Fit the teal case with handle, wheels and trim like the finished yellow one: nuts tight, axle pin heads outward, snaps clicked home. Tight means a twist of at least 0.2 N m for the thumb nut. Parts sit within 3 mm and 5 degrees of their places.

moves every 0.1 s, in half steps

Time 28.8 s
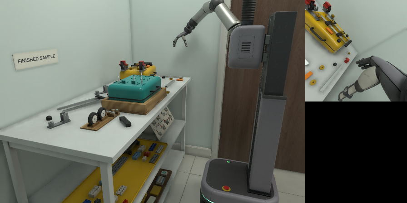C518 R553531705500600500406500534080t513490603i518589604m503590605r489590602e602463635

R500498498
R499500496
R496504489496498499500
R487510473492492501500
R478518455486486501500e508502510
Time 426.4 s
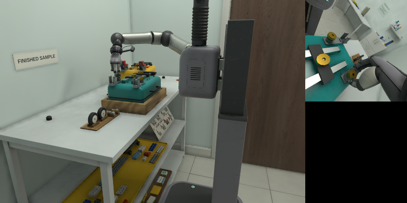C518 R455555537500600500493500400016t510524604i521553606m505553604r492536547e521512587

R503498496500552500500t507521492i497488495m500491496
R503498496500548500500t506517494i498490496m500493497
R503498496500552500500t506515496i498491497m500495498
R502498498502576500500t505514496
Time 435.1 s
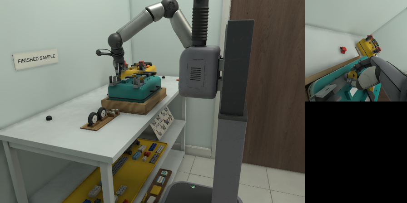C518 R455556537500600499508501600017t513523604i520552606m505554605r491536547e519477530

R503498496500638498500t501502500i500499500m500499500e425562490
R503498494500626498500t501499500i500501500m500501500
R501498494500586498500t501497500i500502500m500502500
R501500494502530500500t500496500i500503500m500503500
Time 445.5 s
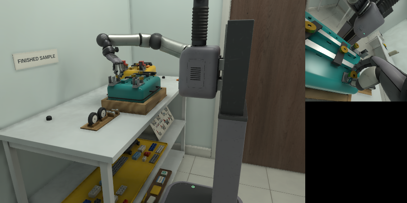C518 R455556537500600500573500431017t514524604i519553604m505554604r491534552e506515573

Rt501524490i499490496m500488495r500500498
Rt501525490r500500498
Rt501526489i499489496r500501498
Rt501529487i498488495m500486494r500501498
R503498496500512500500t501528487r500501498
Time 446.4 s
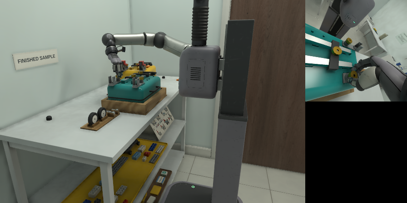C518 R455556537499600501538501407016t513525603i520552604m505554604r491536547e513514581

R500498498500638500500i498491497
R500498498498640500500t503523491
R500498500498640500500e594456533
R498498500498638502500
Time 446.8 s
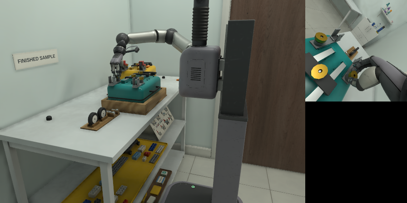C518 R455556536501600501460501408016t512525603i519553604m504555605r491536547e529508589

R498498500500632502500
R498498500500628502500
R500498500500624502500
R500498502500622502500
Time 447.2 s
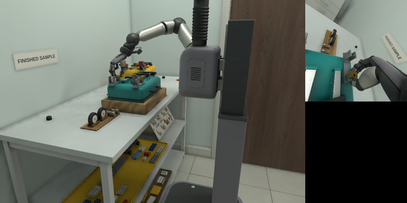C518 R455556536501600500409501459016t513525603i519553604m504555605r491536547e537492583

R501498504500626502500
R501496504502632500500i499489496m500486494
R501496504502638500500e473424324
R499496504504642501500
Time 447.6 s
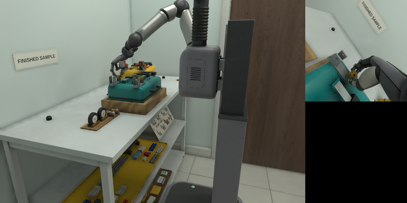C518 R455556536501600499402501521016t513525603i520553604m505555605r491536547e536473556

R500496502504642503500e450484363
R502498500502642502500
R502498500502640502500
R504498499500640500500e429536422
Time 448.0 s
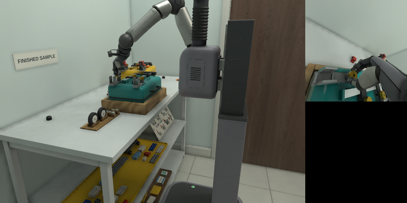C518 R455556537500600500457500590016t513525604i520552604m505554605r491536547e527472535

R505498497500638500500e423548452
R505498497500638498500t502521492i498491497m500488495
R505498497500638498500t501511497i499495499m500494498e424560482
R503496496500638498500t500499500i501500500m499500500
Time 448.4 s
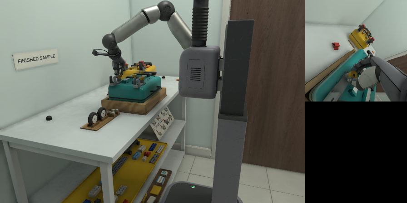C518 R455556537500600500536500593017t513524604i520553604m505555605r491536547e514480528

R501498494500610498500t500498500i500501500m500501500
R499498492500566500500t500497500i500503500m500502500
R499498492500502500500t500496500i500504500m500503500
R501500494500438500500t500494500i499506500m500505499r500499502e526472505
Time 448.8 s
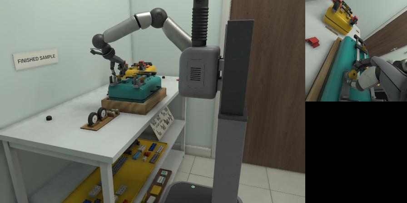C518 R455556537500600500573500568024t513521604i521557605m505559606r491536547e508486527

R502498498500392500500i499507500m500504499r500498505e546454527
R502498500500370500500t500497501i499506500r500498506e562444540
R500498500500362502500i500502501m500500501
R500498498500360502500r500500503e574450552
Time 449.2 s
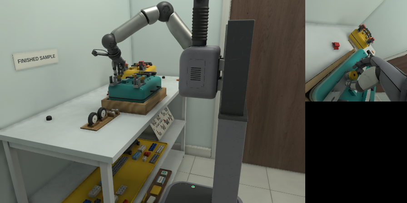C518 R455556537500600500526500597034t513517604i520564605m505563605r491534552e516478532

R501498496500360500500i500498500r500500502
R501498496500360500500e572470584
R501498496500360500500
R501498496500360500500e564500617
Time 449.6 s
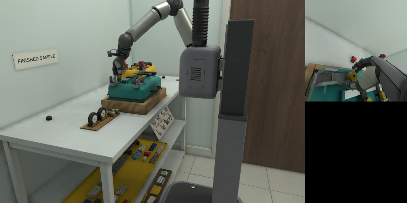C518 R455556536501600500440501580033t513516605i520562605m505562606r491534555e528473544

R502498498500360500500
R502500498500360502500
R500500498500366502500e534578659
R500500500500372502500
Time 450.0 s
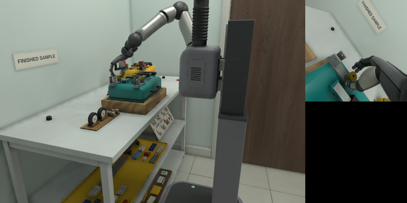C518 R455556536501600500401501512033t513516605i520562605m505562606r491534555e537478567

R498500502500378502500
R499498504500380502500
R500498502500380502500
R500498500500374502500
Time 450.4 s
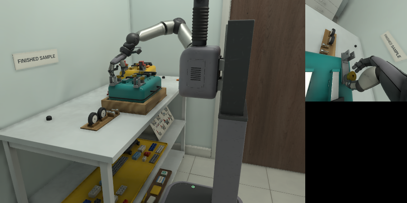C518 R455556536501600500416501446033t513516605i520562605m505562606r491534555e536498587

R500498500500366502500
R500498498498360502500e425578501
R501498496498358502500
R501500496496358501500
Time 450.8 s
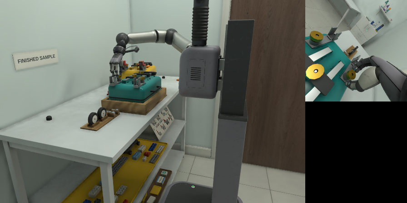C518 R455556537501600501476501403033t513516605i520562605m505562606r491534555e525511588

R501500496498358502500t500504500i500497500m501496500
R501498496498358502500t500505500i500495500m501494500
R501498496498364500500t500505500m500494500e413520419
R503496496498400500500t500505500i500495500m500494500
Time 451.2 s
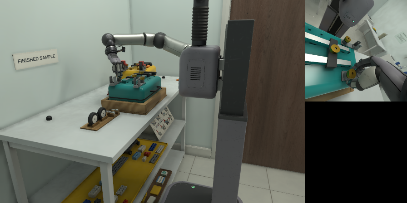C518 R455556536499600500554500416024t513521605i520558605m506557606r491534555e509515577

R503498496500444498500t500503500i500499500m500498500
Rt500508498i499496499m500496498
Rt502521492i498489496m499491495r500500498
Rt503532485i498483494m499486493
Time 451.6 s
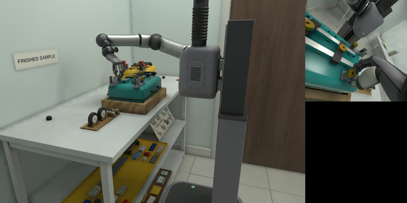C518 R455556536500600500573500431018t512524604i520557605m505553604r491534554e505516573

Rt504531485i498482494r500500498
Rt505530485i498480493m500488495r500500498
Rt507528486i497479492r500500498
Rt508526488i497481493m500490496r500500498
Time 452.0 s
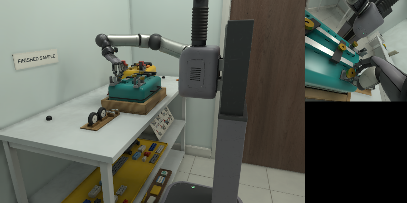C518 R454556536500600500573499431011t509529603i520556605m505549603r491534552e505516573

Rt508522491i498485496m499493497r500500498
Rt508517494i499489497m499495498r500501498
R504498503t508511497i499491498m500499500r500501498
Rt507507498i499493498m501501500r500501498
Rt507505499i499494498m501503501r500501498
R504498503502518500500t506503500i499495499m500503501
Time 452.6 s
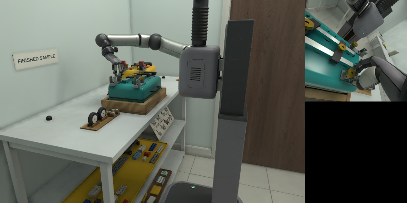C518 R454556536500600500573500432014t510527604i520556605m505550604r491535548e505516573

R504498503502556500500t506504499i499493498m500502501r500501500
R504498503502594500500t506509498i499491498m500498500r500500501
R504500503500618500500t506513496i499490497m500495498
R506498503500626500500t506515495i499489497m500494497r500500499e590484573
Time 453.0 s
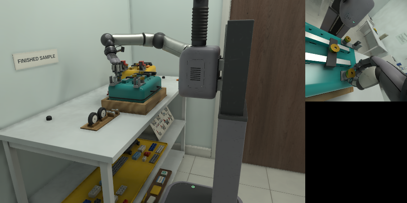C518 R454556536500600501539501408014t511526604i519556605m505550604r491536548e512514580

R506498501498630500500i499490497m500496498
R506498499498630500500t507513496m500498499
R507498497498630502500t508513496
R507498495498630502500e582450521
